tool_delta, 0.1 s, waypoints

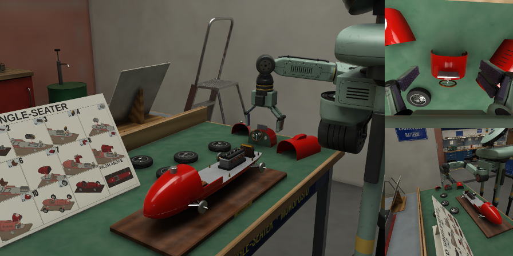R 265 446 1467, 0 100 0, 82 0 -57, 120. Base. Camera 508, 0 29 96, 100 1 0

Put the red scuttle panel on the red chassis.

R500500518500500496500 B501500500
